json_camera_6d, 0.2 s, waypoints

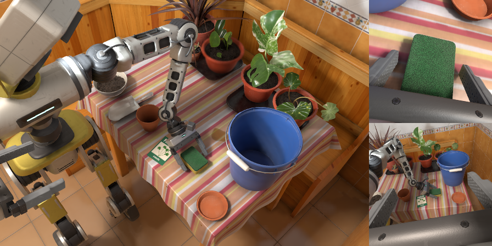R -272 82 615, 70 -35 62, 69 54 -48, 110. L 38 140 1224, 48 86 17, -76 51 -40, 96. Camera 1077, 1 -61 -79
{"right": {"position": [-0.272, 0.082, 0.615], "rotation": [0.165, -0.766, -0.621, 0.695, 0.537, -0.478], "gripper": 0.110}, "left": {"position": [0.038, 0.140, 1.224], "rotation": [0.433, -0.064, -0.899, -0.763, 0.505, -0.403], "gripper": 0.096}}

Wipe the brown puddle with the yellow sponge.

{"right": {"position": [-0.272, 0.081, 0.615], "rotation": [0.164, -0.766, -0.621, 0.695, 0.537, -0.478], "gripper": 0.110}, "left": {"position": [0.038, 0.139, 1.225], "rotation": [0.434, -0.063, -0.899, -0.762, 0.507, -0.403], "gripper": 0.096}}
